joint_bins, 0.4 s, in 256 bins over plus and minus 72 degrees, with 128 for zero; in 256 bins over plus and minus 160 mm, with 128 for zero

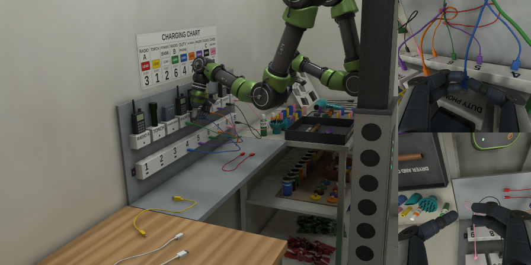R joints 18 -24 135 -34 -86 -108, 337 -358 220, 23 0 -97, 1 100 0, 21, tips 0 -19 130, 12 19 130, -12 18 130. L joints -19 17 93 -19 -105 -79, 575 42 217, 13 -40 -91, 12 91 -39, 4, tips 0 11 129, 12 -9 130, -12 -11 131. Torso joints 816. Base. Camera -281 1555 646, 48 -83 -27, -87 -49 -6

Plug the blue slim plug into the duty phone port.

128 128 128 128 128 128 43 128 128 128 128 128 128 128 128 128 128 129 127 129 128 128 0 128 124 124 128 131 126 128 131 125 128 128 128 128
